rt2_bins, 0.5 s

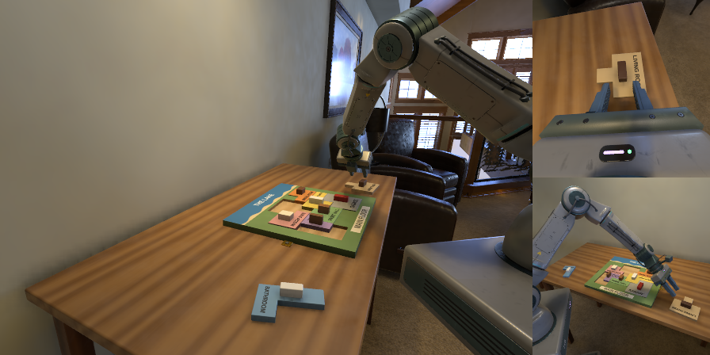R 664 50 77, 50 -51 -70, -70 -71 2, 39. Camera -272 588 347, 94 -18 -27, -19 -98 1

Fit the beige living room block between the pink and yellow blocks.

0 132 122 125 128 128 128 164
